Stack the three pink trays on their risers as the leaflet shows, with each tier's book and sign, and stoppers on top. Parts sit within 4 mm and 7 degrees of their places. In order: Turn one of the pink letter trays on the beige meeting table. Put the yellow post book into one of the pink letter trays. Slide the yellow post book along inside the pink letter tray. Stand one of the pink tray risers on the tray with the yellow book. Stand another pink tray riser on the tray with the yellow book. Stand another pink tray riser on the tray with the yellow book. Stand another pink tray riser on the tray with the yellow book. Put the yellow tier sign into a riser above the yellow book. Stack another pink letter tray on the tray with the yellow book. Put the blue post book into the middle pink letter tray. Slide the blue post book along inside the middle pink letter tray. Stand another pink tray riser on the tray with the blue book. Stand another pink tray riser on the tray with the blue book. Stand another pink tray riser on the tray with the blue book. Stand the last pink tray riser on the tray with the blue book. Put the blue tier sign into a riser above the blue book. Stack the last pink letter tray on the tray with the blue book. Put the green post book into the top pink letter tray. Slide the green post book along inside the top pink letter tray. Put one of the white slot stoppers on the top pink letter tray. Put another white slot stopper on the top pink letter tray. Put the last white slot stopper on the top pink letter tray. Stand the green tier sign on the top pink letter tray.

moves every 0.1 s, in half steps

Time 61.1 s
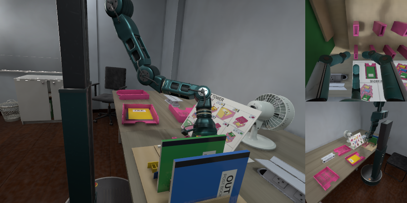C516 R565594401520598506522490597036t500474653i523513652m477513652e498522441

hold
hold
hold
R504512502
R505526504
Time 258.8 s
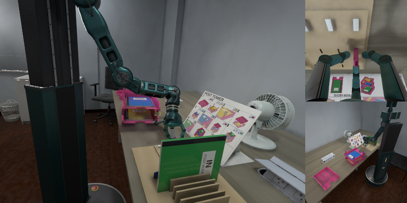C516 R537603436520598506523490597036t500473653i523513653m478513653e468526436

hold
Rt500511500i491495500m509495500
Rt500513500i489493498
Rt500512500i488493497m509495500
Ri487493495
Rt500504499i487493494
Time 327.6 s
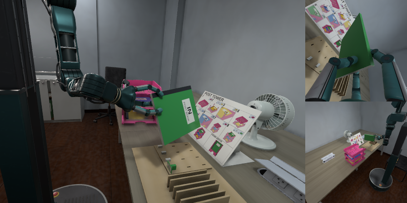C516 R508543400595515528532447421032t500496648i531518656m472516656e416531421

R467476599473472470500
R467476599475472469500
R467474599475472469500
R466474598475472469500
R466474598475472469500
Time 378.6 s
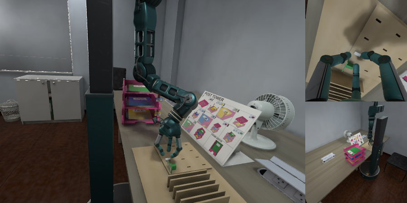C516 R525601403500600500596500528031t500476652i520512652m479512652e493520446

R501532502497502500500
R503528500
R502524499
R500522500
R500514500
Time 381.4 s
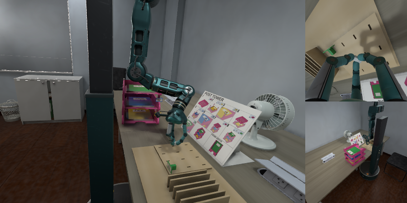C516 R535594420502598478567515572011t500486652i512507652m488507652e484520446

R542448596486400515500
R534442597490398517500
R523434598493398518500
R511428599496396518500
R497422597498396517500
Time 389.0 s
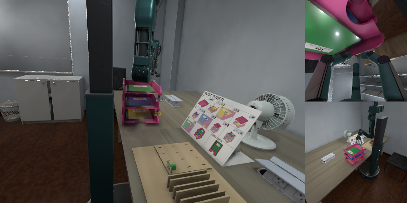C516 R482535518438572531424454454027t500478652i519511652m481511652e490520437

R600494508493592548500
R607496503493592548500
R615498494496594548500
R620500483497594547500
R623502471498592544500
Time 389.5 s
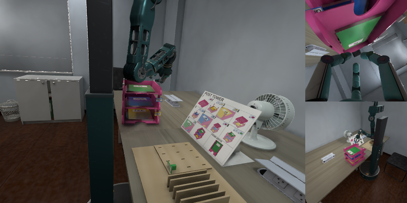C516 R510534518457549576441421517027t500478652i519511652m481511652e482519436

R623504461498592544500
R619510449499590543500
R615514440500588540500
R608516427501586539500
R601518418502584536500
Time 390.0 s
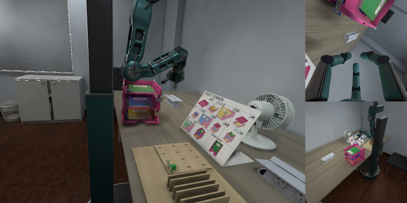C516 R542536505508541591500409541027t500478652i519511652m481511652e478519441

R589524409503584535500
R580528403505584534500
R570530396506584535500
R560532390508582534500
R548536384508582531500
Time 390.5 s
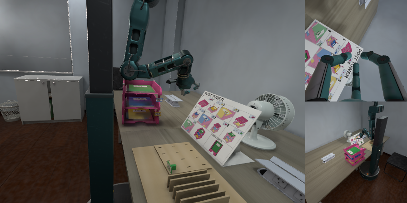C516 R563543479555547569551416516027t500478652i519511652m481511652e476519447

R537540383508582531500
R523544380509584533500
R512546379511584532500
R499548378513586530500
R489550381515588531500
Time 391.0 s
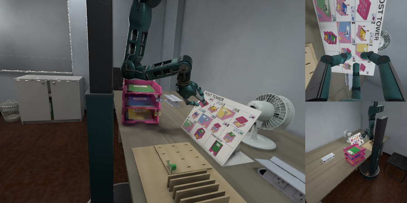C516 R568554447576561524565434462027t500478652i519511652m481511652e477518453

R477552385517588530500
R466554388519590528500
R454556392521594529500
R446556398524596529500
R439556408528598527500
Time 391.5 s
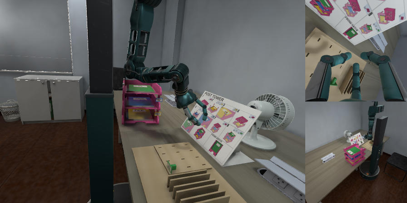C516 R558569417558579481525460412028t500478652i519511652m481511652e480519457

R435554419529598526500
R434554432531598525500
R436552441531598522500
R442550449533598518500
R449548455536598515500
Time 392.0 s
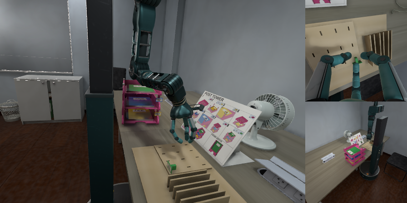C516 R541583399518594473450485415028t500478652i519511652m481511652e486519456

R460546460538594511500
R470546463538588507500
R482542469534576505500
R490538477525560504500
R495536486514534502500
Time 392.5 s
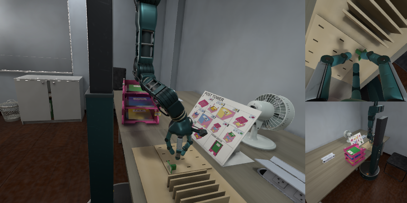C516 R533595392500600498406499466028t500478652i519511652m481511652e492520446

R496534495
R500522500500502500500
hold
hold
hold
hold
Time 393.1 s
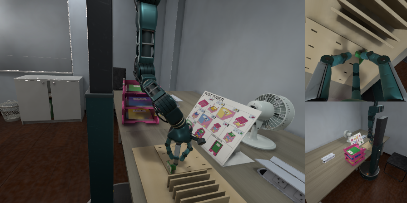C516 R533599391500600500404500472027t500478652i519511652m481511652e493520444

R498512501
R498526501
R498532501
R500528500
R500524500
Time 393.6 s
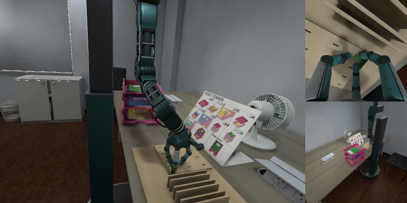C516 R533605391500600500404500472027t500478652i519511652m481511652e494520442

R500522500
hold
R500504500
R500500500
hold
Rt500509501i492495501m508496501
Rt500512501i488493497m512493497
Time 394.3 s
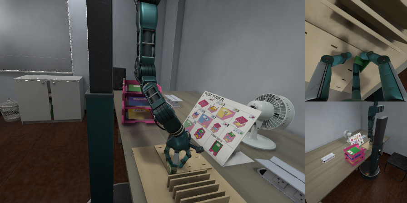C516 R533608391500600500404500472025t500479653i518510653m482510653e494520441

Rt500511500i487493495m513493495
Ri486492492m515491492
Ri484491490m516491490
hold
Rt500502499
hold
Rt500503498
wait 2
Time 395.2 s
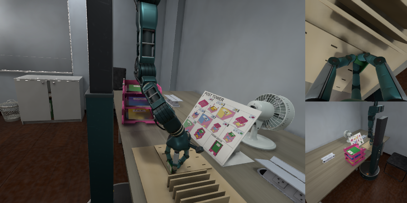C516 R533608391500600500404500472008t500490652i512507652m489507652e494520441

R500484500
R502466503500498500500
R508446524501488504500
R514436552503476510500
R519430583505462516500
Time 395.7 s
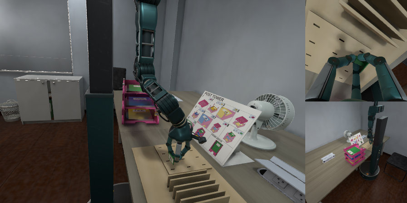C516 R534598396497600501407497464008t500490652i512507651m489507652e492520446

R525428604503456518500
R525428614502454516500
R522428616502456513500
R516428615502458509500
R512428616500460507500
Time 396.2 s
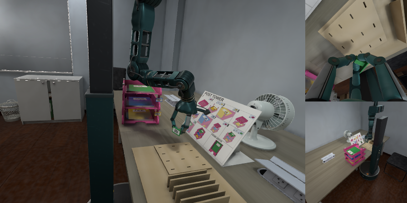C516 R539579423484599497428486432008t500490652i512507651m489507652e483519453

R505428621501462504500
R501430622501464502500
R495432621503464500500
R489434623503462500500
R484438622504462499500
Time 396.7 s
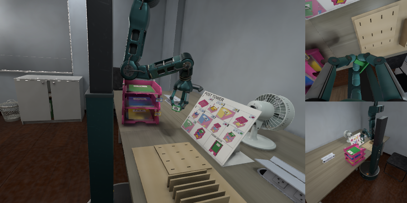C516 R539562453484598490454484412008t500490652i512507651m489507652e476519447

R479440623506464498500
R474442622508464497500
R469442623508464497500
R462444623508464497500
R459446623509466496500
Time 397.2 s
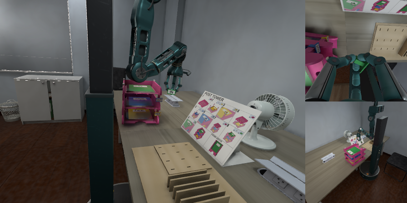C516 R532547484491599490484488402008t500490652i512507651m489507652e486520442

R454450622512466496500
R452452620512468496500
R450456617512472496500
R453464607512476496500
R461480589510482497500
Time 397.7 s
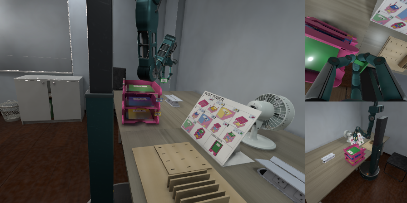C516 R521535513498600496510496401008t500490652i512507651m489507652e498520454

R470498567508486497500
R483518538
R494528515
R500522500
R502508499
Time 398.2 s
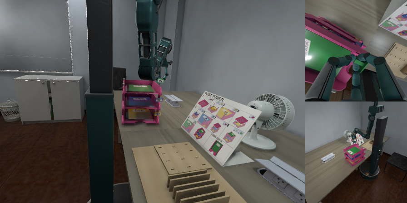C516 R517539522500600499516499401008t500490652i512507651m489507652e497519457

hold
hold
hold
R501502502
R501506502
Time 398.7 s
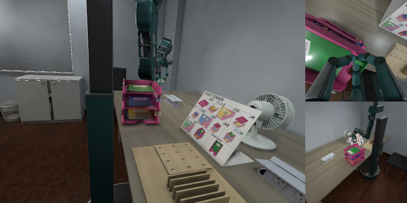C516 R517539523500600499516500401008t500490652i512507651m489507652e497519457

R502510503499502498500
R501510502
R500510500
R500510500
R500510500
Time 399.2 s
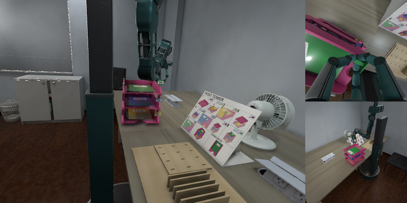C516 R517541523500600499515499401008t500490652i512507651m489507652e497520456

R500510500
R500510500
R500510500
R500510500
R500512500
